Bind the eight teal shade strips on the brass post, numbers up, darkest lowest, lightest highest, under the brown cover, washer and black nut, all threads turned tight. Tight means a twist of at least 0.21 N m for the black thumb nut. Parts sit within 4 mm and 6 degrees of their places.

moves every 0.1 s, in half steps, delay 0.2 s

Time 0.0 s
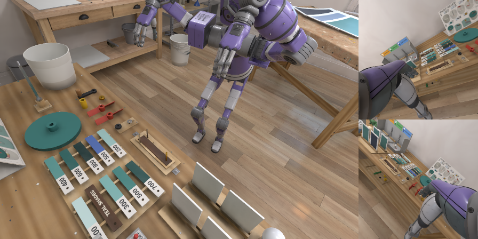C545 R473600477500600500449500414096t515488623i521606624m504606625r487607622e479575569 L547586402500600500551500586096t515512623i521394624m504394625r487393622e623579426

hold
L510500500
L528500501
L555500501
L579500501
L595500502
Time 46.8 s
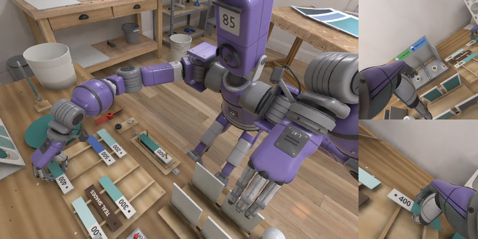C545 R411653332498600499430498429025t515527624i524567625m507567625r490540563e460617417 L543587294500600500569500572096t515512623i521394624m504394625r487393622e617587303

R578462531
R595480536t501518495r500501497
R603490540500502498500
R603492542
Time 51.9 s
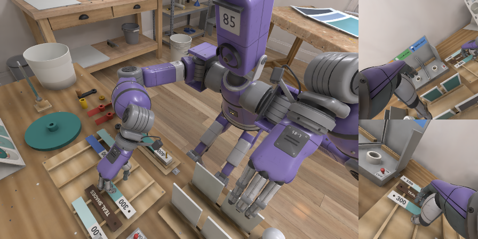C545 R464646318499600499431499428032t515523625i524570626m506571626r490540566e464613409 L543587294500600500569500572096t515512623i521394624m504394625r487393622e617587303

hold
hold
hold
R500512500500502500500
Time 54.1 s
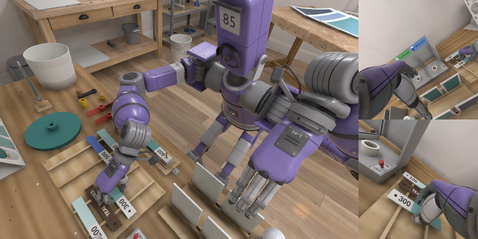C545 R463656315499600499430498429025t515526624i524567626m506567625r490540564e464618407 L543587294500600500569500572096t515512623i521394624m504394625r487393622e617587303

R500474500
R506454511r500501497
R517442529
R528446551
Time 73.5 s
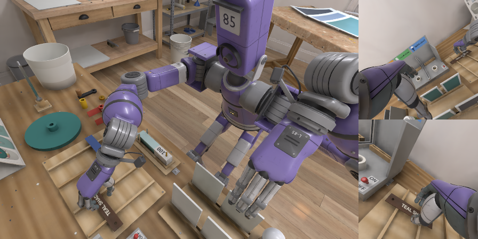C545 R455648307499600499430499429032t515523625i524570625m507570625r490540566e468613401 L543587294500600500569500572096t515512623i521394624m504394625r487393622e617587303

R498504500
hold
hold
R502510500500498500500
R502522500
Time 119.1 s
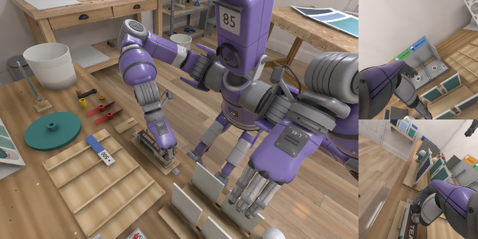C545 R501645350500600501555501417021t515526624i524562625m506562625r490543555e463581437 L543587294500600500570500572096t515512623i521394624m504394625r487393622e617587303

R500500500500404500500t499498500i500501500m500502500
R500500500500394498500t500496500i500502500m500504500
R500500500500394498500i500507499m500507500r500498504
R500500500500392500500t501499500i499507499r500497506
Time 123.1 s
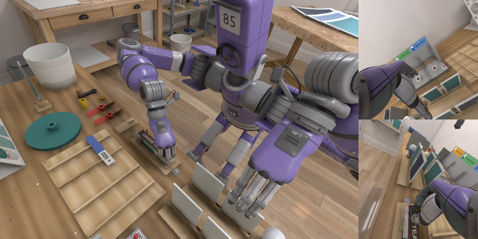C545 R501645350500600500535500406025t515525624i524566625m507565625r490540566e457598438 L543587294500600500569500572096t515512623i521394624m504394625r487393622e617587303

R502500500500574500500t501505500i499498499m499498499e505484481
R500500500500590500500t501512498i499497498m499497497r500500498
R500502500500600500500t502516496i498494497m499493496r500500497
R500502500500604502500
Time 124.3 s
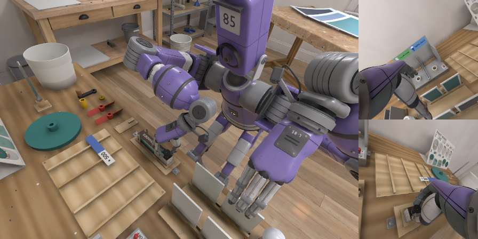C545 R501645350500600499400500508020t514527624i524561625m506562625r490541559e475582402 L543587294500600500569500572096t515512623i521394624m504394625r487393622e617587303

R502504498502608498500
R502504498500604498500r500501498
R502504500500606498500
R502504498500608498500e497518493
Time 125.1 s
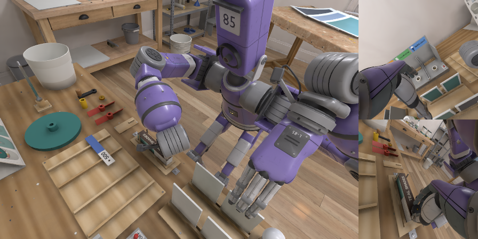C545 R501645350499600500510500599020t514527624i524561625m506562625r490542556e482585391 L543587294500600500569500572096t515512623i521394624m504394625r487393622e617587303

R500504498498608498500
R498504498498606498500
R498504498498606498500
R498504498498610498500
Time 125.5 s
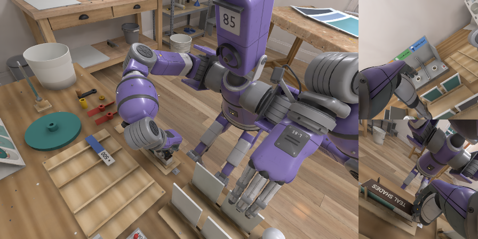C545 R501645350499600501577501563020t514527624i524561625m506562625r490542556e475586399 L543586294500600500570500572096t515512623i521394624m504394625r487393622e617587303

R498504498498606498500e462492591
R498504500498608498500e462506595
R496504499498608498500e468510596
R496504499498606498500e480504586
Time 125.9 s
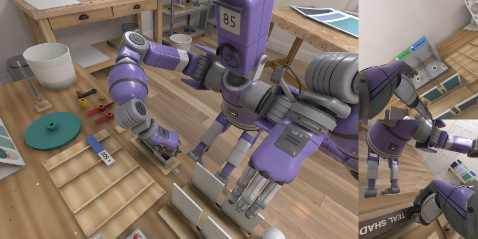C545 R501645350499600501599501489020t514527624i524561625m506562625r490542556e466584416 L543586294500600500570500572096t515512623i521394624m504394625r487393622e617587303

R498504500498600500500e492490570
R498504500498586500500e504476549
R498502500498556498500
R500502500498524498500t503514496m500492497r500501500
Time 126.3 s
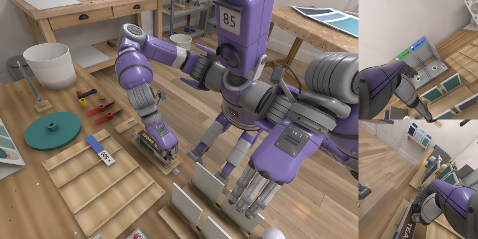C545 R501645350499600501565502424020t514527624i524562625m506562625r490542556e462583434 L543587294500600500569500572096t515512623i521394624m504394625r487393622e617587303

hold
hold
R500500500498496498500t503513496m499493497
R500500500498488498500t501506499i499497499m500497499
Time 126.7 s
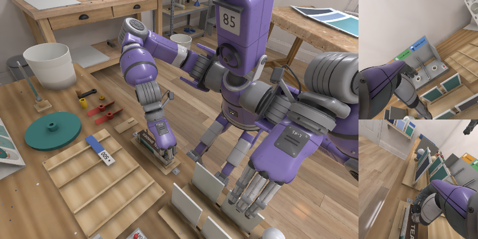C545 R501645350500600501550501413020t514527624i524562625m507562625r490543556e464579437 L543587294500600500569500572096t515512623i521394624m504394625r487393622e617587303

R498500500500470500500t499500500i500501500m500501500
R498498500500450500500t499499500
R498500498500426500500t499498500i500501500m500502500
R500500498500406500500t499498500i500501500m500502500
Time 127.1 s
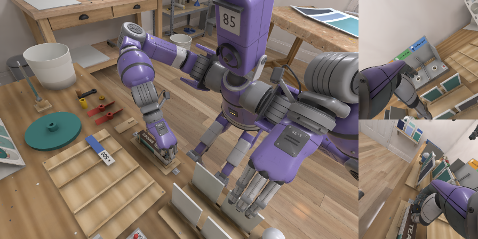C545 R501645350500600500564501423022t515526624i524563625m506563626r490543556e462583436 L543587294500600500569500572096t515512623i521394624m504394625r487393622e617587303

R500500500500396498500t500496500i500503500m500504500
R500500500500392498500t500497500i500506500m500506500r500498504
R500500500500394500500t501499500i499507500r500497506
R500500500500394502500i499504500r500498508
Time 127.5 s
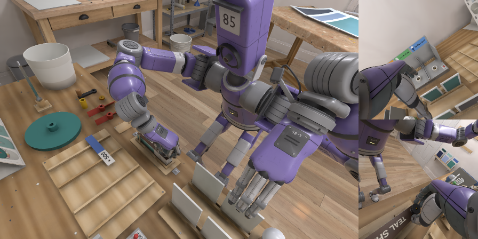C545 R501645350501600500598500482028t514523624i524566626m506567626r490543556e460594424 L543587294500600500569500572096t515512623i521394624m504394625r487393622e617587303

R500500500500392502500i500501500
R500502498500392502500i500499500r500500504e548492419
R500500498500394502500e556462430
R500500500500396502500r500500502e556450446
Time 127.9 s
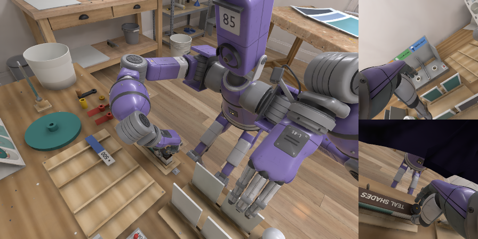C545 R501645350501600500581499559033t515523624i524572626m506571626r490541564e467598405 L543587294500600500569500572096t515512623i521394624m504394625r487393622e617587303

R500500500500394502500r500500501e551452460
R498500500500396502500e545454471
R498498500500394502500
R500500500500394502500e521468497
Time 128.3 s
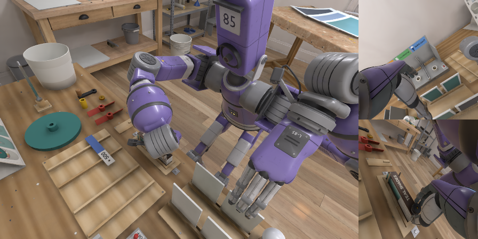C545 R501645349501600500514500599033t515523624i524571626m506571626r490541566e479590393 L543586294500600500569500572096t515512623i521394624m504394625r487393622e617587303

R500500500498394500500e516454511
R500500500500396500500
R500498500500394500500e491472527
R500500500500394500500
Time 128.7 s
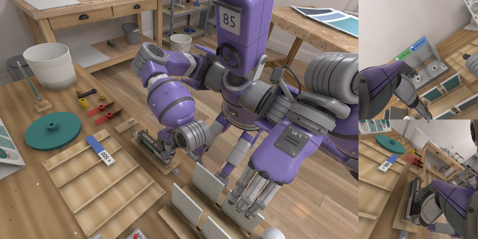C545 R501645349500600500439500579033t515523624i524571626m506571626r490540566e484581392 L543587294500600500569500572096t515512623i521394624m504394625r487393622e617587303

R500500500500394500500
R500500502500398498500
R500500500500396498500
R500500500500394500500
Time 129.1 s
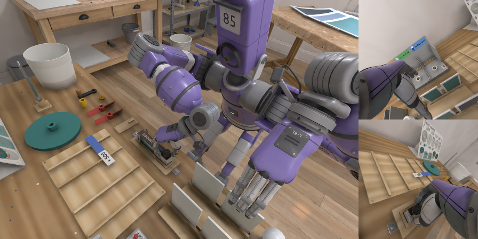C545 R501645349500600500401500511033t515523624i524571626m506571626r490540566e480577399 L543587294500600500569500572096t515512623i521394624m504394625r487393622e617587303

R500500500498394500500e435548582
R500500500498394498500
R498500502500394498500
R500500502500396500500
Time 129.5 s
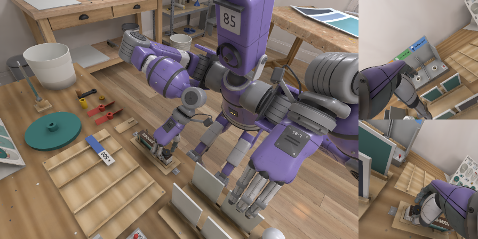C545 R501645349500600500423500436033t515523624i524571626m506571626r490540566e468582414 L543587294500600500569500572096t515512623i521394624m504394625r487393622e617587303

R500500500500400500500e475538575
R498502500500404498500
R496500499500410498500
R498500498498422498500
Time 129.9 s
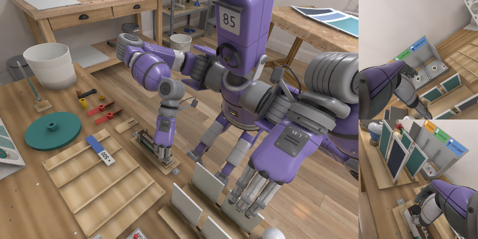C545 R501645350499600501490501400033t515523624i524571626m506571626r490540566e459591433 L543587294500600500569500572096t515512623i521394624m504394625r487393622e617587303

R498500498498446498500
Re500502500
R500500500
hold
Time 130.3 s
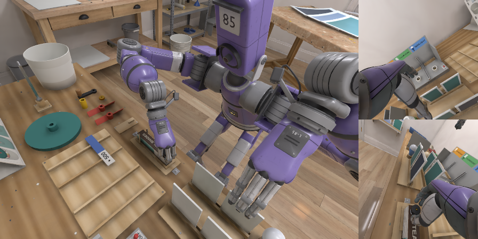C545 R501645349500600500538500407033t515523624i524571626m506571626r490540566e457598438 L543587294500600500569500572096t515512623i521394624m504394625r487393622e617587303

Rt500501500i500497500m500498500
Rt500504500i500494500m500494500
R500500502500504500500
R500500502500506500500t500504500i500494500m500494500
R500500500500510500500t500499500i500494500m500494500
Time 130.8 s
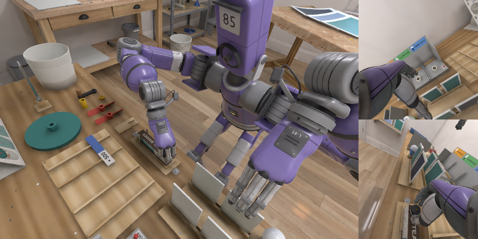C545 R501645350500600500538500407030t515524624i524568626m506569626r490540566e457597438 L543587294500600500569500572096t515512623i521394624m504394625r487393622e617587303

R500500500502528500500i500494500m500494500
R500502500502550500500t500503499i500498499m500499499
R500502502500572500500t501510498i499496498m500496497r500500499e503494482
R500502502500588500500t502516496i498493497m499494496r500500497e501512460
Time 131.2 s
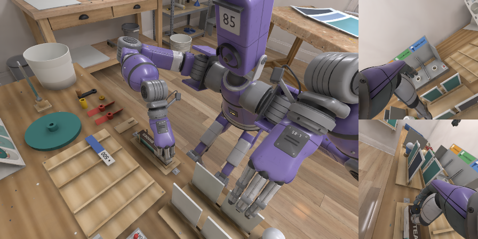C545 R501645350500600500527500404023t515524624i524563626m506562626r490540566e458596438 L543587294500600500569500572096t515512623i521394624m504394625r487393622e617587303

R500500500500590500500t502517496i498491497m499491496
R500500500500582500500r500500497
R500500500500576502500r500500497
R500502500500572502500
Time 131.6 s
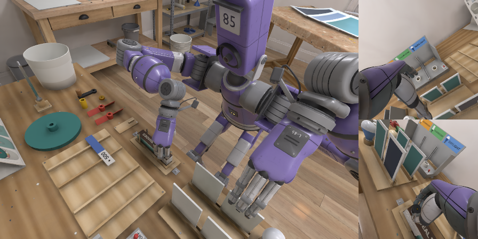C545 R501645350501600501467501406020t515527624i524562625m506562625r490541563e459595431 L543587294500600500569500572096t515512623i521394624m504394625r487393622e617587303

R500502500500572500500r500500497e531468434
R500502500500574500500
R500504500502572500500r500501497
R502504498502572500500e538476442
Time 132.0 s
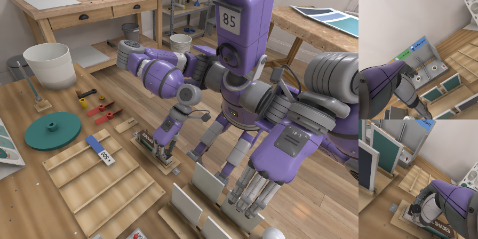C545 R501645350500600500422500437020t514527624i524562625m506562625r490541560e464590416 L543587294500600500569500572096t515512623i521394624m504394625r487393622e617587303

R502504500500572500500e547460449
R502504500500574500500r500501498e546464455
R500504500500572500500e545468461
R500504498500574500500e540478464
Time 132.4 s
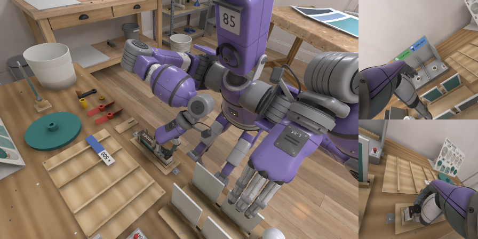C545 R501645350500600500401500487020t514528624i524562625m506562625r490542558e473584404 L543586294500600500570500572096t515512623i521394624m504394625r487393622e617587303

R502504498500572498500
R500504498500574498500
R500504498500572498500
R500504500500572500500e514508480
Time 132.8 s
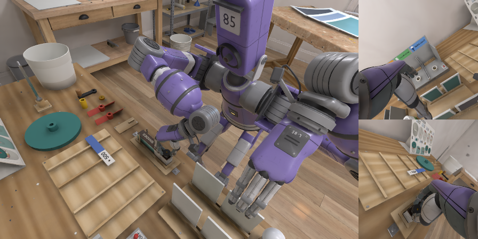C545 R501645350500600500409500541020t514528624i524562625m506562625r490542556e481580396 L543587294500600500569500572096t515512623i521394624m504394625r487393622e617587303

R500504500500574500500
R500504498500574498500
R500504498500572498500
R500504498500572500500
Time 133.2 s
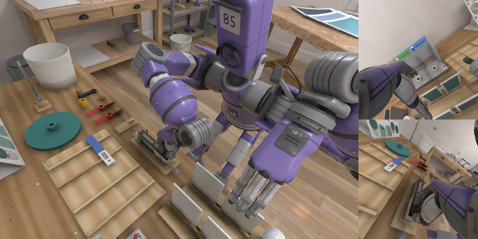C545 R501645350499600500444499583020t514527624i524562625m506562625r490542556e484582392 L543586294500600500569500572096t515512623i521394624m504394625r487393622e617587303

R500504498498574500500
R500504498498572498500
R498504500498574498500e484504513
R498504498498576500500
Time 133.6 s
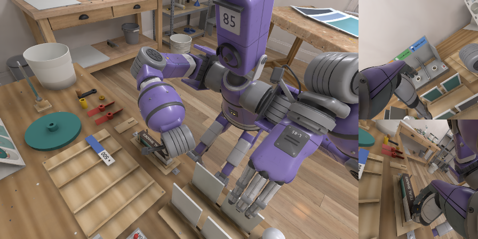C545 R501645350499600501495499600020t513528624i524562625m506562625r490542556e483585391 L543587294500600500569500572096t515512623i521394624m504394625r487393622e617587303

R500502498498574500500e471510526
R498504500498572498500
R498504500498572498500t505516496m500492497r500501500
R498502498500574500500
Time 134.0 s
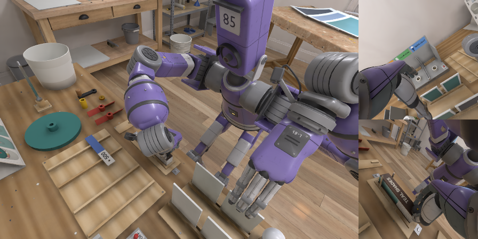C545 R501645350499600501548500588020t513528624i524562625m506562625r490542556e478586395 L543586294500600500570500572096t515512623i521394624m504394625r487393622e617587303

R498502498500574500500
R498502500498574500500
R498502500498574500500e474486560
R498504500498572500500
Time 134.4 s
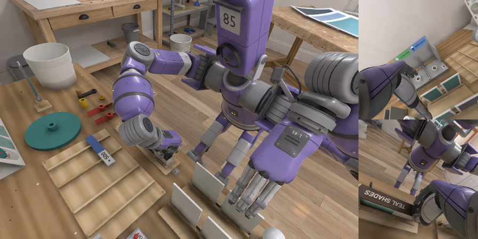C545 R501645350500600501587500550020t513528624i524562625m506563625r490543556e472586404 L543587294500600500569500572096t515512623i521394624m504394625r487393622e617587303

R498502500498562498500e477498555
R500500500500490500500t508516496e503500494
hold
hold
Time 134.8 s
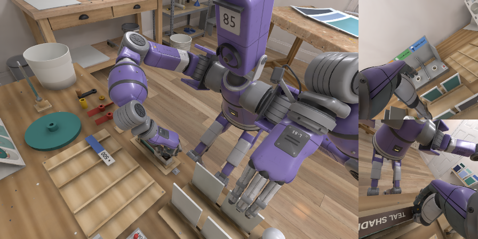C545 R501645350500600500600500501020t511528624i524561625m506563625r490543556e466584416 L543586294500600500570500572096t515512623i521394624m504394625r487393622e617587303

hold
hold
hold
R498500500500498500500t505513497i499493498m500494498
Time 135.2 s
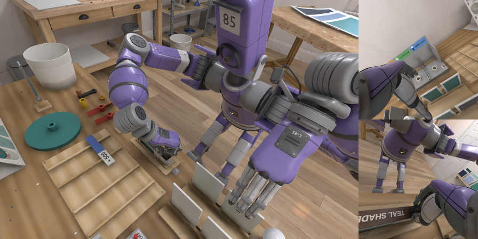C545 R501645350500600500599500516020t514527624i524561625m506562625r490543556e468584413 L543587294500600500569500572096t515512623i521394624m504394625r487393622e617587303

R498498500500490500500t502505499i499497499m500498499
R498496500500472498500t500499500i500501500m500501500
R498496498500452498500
R500498498500426500500t499498500i500501500m500502500
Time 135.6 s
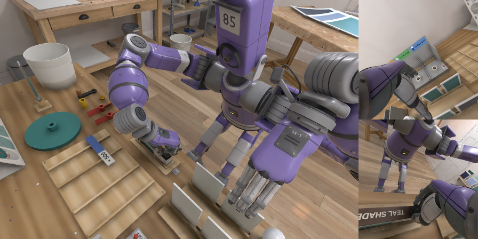C545 R501645350500600500598500522021t514527624i524562625m506563625r490543556e468584412 L543587294500600500569500572096t515512623i521394624m504394625r487393622e617587303

R502500500500406502500t499498500i500502500m500502500
R502500500500396500500t500495500i500506500m500506500r500499501
R500500500500394500500t500496500i500507500m500506500r500498505e541500446
R500500500500394500500t501499500r500499505
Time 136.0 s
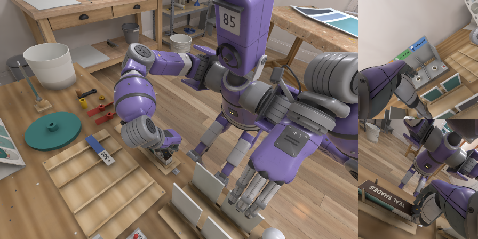C545 R501645350500600500569500572026t514524624i524565626m506565625r490543556e473587401 L543587294500600500569500572096t515512623i521394624m504394625r487393622e617587303

R500500500500394502500i500502500r500499505
R500500500500396502500r500499505e525482484
R500500500500396500500r500499505e527460494
R502500500500396500500 L500500500
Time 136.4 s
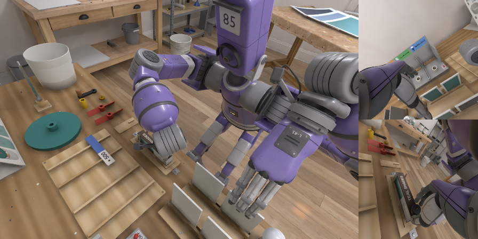C545 R501645350500600500496500600034t515522624i524571626m506571625r490541562e481587392 L543587294500600500569500572096t515512623i521394624m504394625r487393622e617587303

R502500500500396500500
R500500500500396500500e490480525
R500500500500396500500
R500500500500396500500
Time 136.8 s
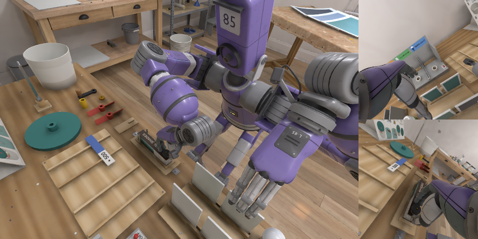C545 R501645350500600500426500567033t515523624i524571626m506571625r490541566e483581393 L543587294500600500569500572096t515512623i521394624m504394625r487393622e617587303

R500500500500394500500
R500500500500398500500
R500498500500398498500
R500500500500394498500
